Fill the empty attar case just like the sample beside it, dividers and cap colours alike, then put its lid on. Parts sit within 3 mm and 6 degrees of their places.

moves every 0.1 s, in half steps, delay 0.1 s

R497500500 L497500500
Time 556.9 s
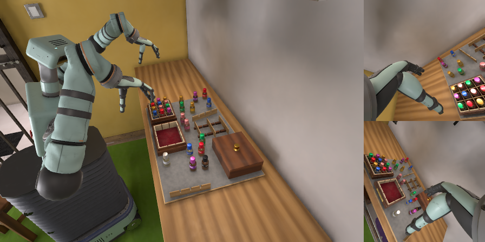C540 R462584376500600500582500557081t513490603i518589604m503590605e425593314 L458588478500600500418500443081t513510603i518411604m503410605e386576508

R496494499 L496492499e491486498
R493478496501500498500e495478496 L493476496501500498500e478452492
R490460497e492458494 L490456497e469428487
R490450497e494446495 L490446497e470426483
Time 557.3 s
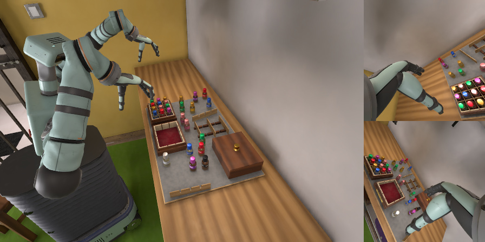C540 R461580375500600501582499557081t513490603i518589604m503590605e424591314 L458584478500600501418501443081t513510603i518411604m503410605e384571507

R494448500e500446500 L494448500e477434481
R500452503e503450503 L500456503e483444480
R502460504e503456503 L503464503e487454484
R502470504e501460498 L502472504e492460488
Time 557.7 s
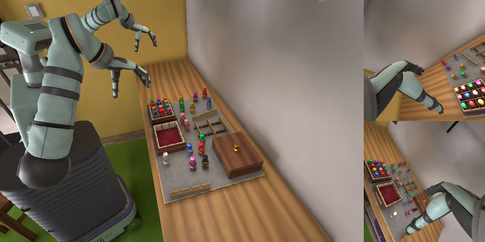C540 R461569375500600501582499557081t513490603i518589604m503590605e424579314 L457572478500600500418500443081t513510603i518411604m503410605e378556503

R502482504e497468495 L502486504e494470495
R500496503500500500500e501486498 L500500503
hold
L500502503499500502500
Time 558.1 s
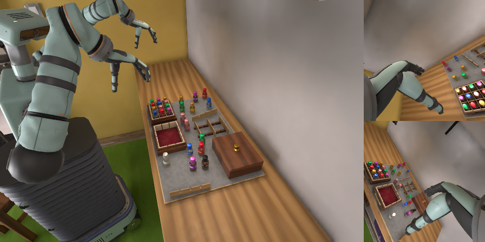C540 R461565376500600500582500557081t513490603i518589604m503590605e424573313 L457570478500600501418500443081t513510603i518411604m503410605e377549501

hold
hold
B500498499
B502491493
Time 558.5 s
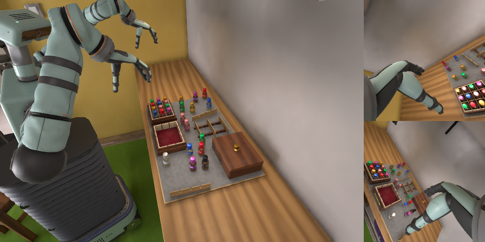C540 R462565376500600500582500557081t513490603i518589604m503590605e424574313 L458570478499600500418499443081t513510603i518411604m503410605e377550501

B506480485
B509468476
L508504491 B511458469
B513449463
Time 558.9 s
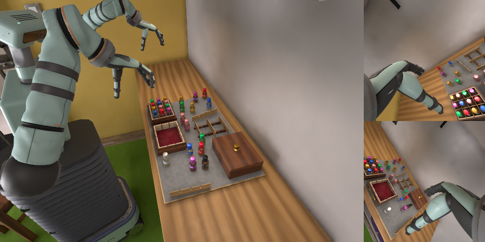C540 R467565363500600500585500553081t513490603i518589604m503590605e426574304 L469570465500600500415499448081t513510603i518411604m503410605e387550494

R500502494500500500500 B514443458
B514440455
B515439454
B515440456
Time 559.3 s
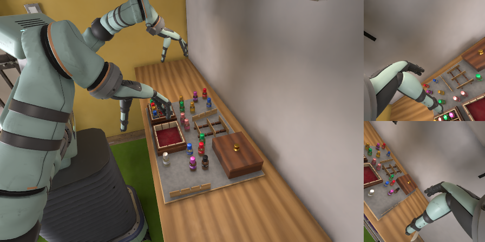C540 R479566327500600500591500541081t513490603i518589604m503590605e430573276 L495570429499600500409499459081t513510603i518411604m503410605e415550469

B514444459
B512451463
B510459469
B508469477
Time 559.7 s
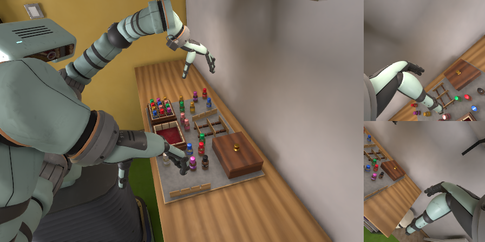C540 R486566293500600501596500530081t513490603i518589604m503590605e431573248 L514570392499600501404499470081t513510603i518411604m503410605e441550442

L494500508498500499500 B505481485
B502492494
hold
hold
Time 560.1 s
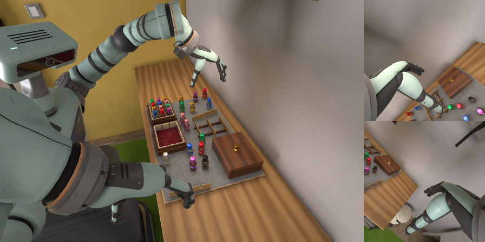C540 R487566283500600500597500526081t513490603i518589604m503590605e430573237 L518570381500600500403500474081t513510603i518411604m503410605e449550430

hold
hold
L500518518500510500500t500498501i500502501m500503500
L500534544500520500500t500492501i500508501m500508500
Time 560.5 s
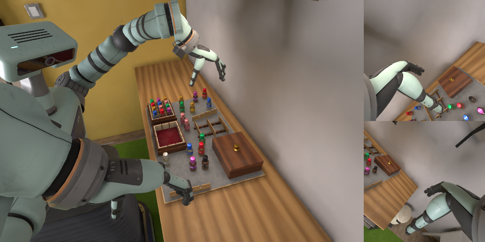C540 R487566283500600500597500526081t513490603i518589604m503590605e430573237 L518571382500600500403500475081t513510603i518411604m503411605e449550430

L500546562500528500500t500489501i500511501m500512500
L502554569500534500500t500487500i500512500m500512500
L502558569500536500500t500489500i500511500m500512500
L502558569499536502500t500488500i500511500m500512500
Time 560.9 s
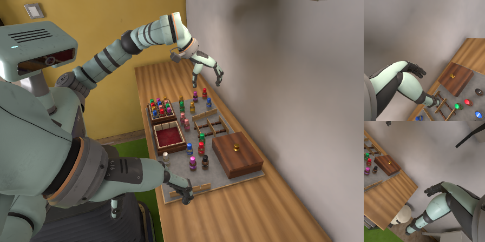C540 R487565284500600500597500526081t513490603i518589604m503590605e430573237 L519581395500600500400500497060t513497605i518424605m504424605e450559447

L503558571499536502500t500486500i500511500m500512500
L502558572500534500500t500488500i500511500m500512500
L502558572500534500500t500489500i500512500m500512500
L503558571500536500500t500490500i500506500m500507500
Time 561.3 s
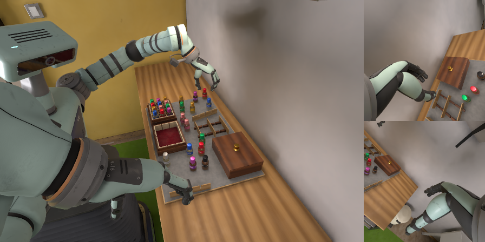C540 R487565284500600500597500526081t513490603i518589604m503590605e430573237 L520594411500600500403500524031t513483605i518438606m504439605e447573463

L503560571500536500500t500497500i500506500m500505500
L503560571500536500500t500496500i500504500m500504500
L502558569500536500500t501491497i500508498m500504499
L502560569502536501500t500499500i500502500m500501500
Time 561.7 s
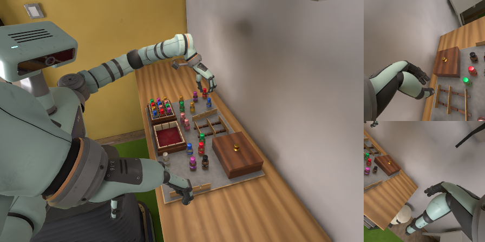C540 R487565284500600500597500526081t513490603i518589604m503590605e430573237 L521607426500600500413500550017t513476605i518446606m504446605e442586473

L503562568502536501500t499500500
L504564564500536500500t499503501
L502568559501536498500i500499500
L502572557501534498500
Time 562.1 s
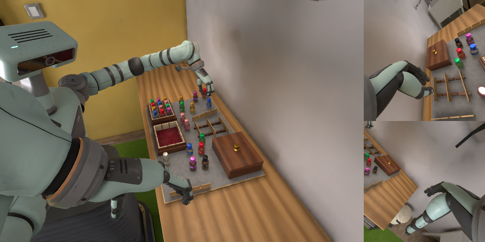C540 R487565284500600500597500526081t513490603i518589604m503590605e430573237 L522620441499600499430500571015t513474604i518447606m504447605e440596476

L502574554501534498500
L501578548501536498500
L501582540503532500500
L501586530502524501500
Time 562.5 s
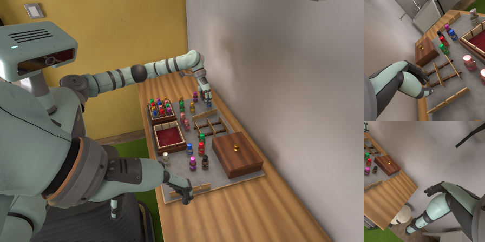C540 R487565284500600500597500526081t513490603i518589604m503590605e430573237 L523637452500600500451500587015t512475604i518447605m504447605e442604473

L500580518500512500500
L499566510501504498500
L496538505
L496512502
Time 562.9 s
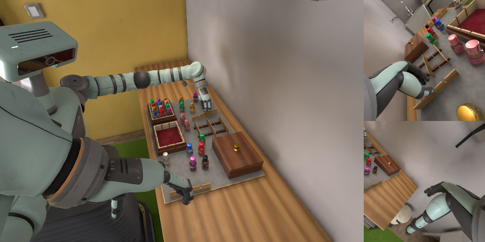C540 R487565284500600500597500526081t513490603i518589604m503590605e430573237 L523653456500600499459500591015t512475604i518447605m504447605e445611468

hold
hold
hold
L499504504
L499508507
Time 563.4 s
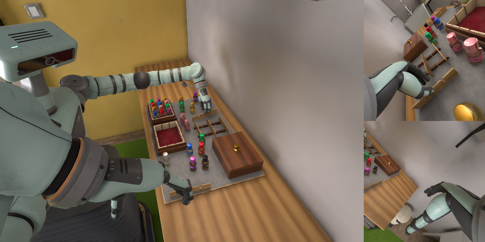C540 R487565284500600500597500526081t513490603i518589604m503590605e430573237 L523653456500600500458500591015t512475604i518447605m504447605e444611468

L499516504
L499522502
L497524500
L497524500
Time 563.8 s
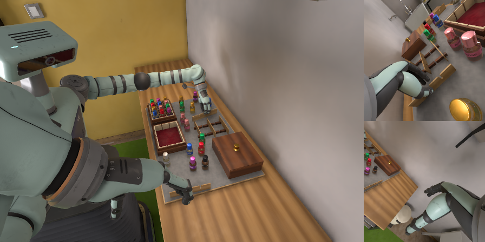C540 R487565284500600500597500526081t513490603i518589604m503590605e430573237 L523657457500600500458500591015t512475604i518447605m504447605e445612467

L497516500
L497506500
hold
hold
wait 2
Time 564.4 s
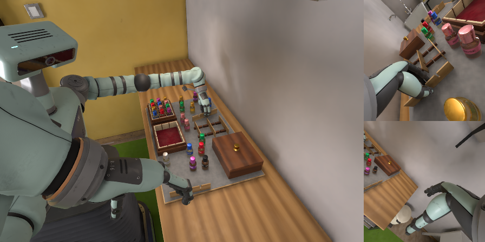C540 R487565284500600500597500526081t513490603i518589604m503590605e430573237 L523660457500600500458500591015t512475604i518447605m504447605e445614466

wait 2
Lt500495500i500505500m500505500
hold
L497502500t500495500i500506500m500506500
Lt500495500i500506500m500506500
Lt500495500i500506500m500506500
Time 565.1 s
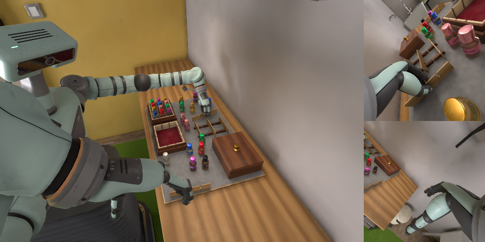C540 R487565284500600500597500526081t513490603i518589604m503590605e430573237 L523660457500600500458500591005t513470605i518452606m504452606e445614466

Lt500495500i500505500m500505500
L497488500t500498499i500503499m500501499
L497466500
L494444495i500500499
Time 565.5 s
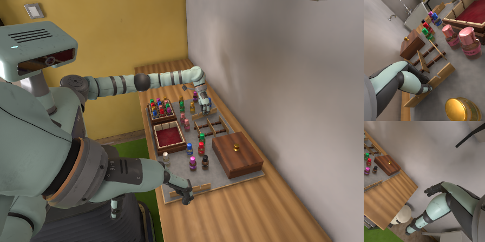C540 R487565284500600500597500526081t513490603i518589604m503590605e430573237 L523658457500600500458500591000t512469605i518457606m503455606e445613467

L486430488500498500500m500501499
L479432485500490500500
L473446480500476500500e459486549
L467462474499466502500
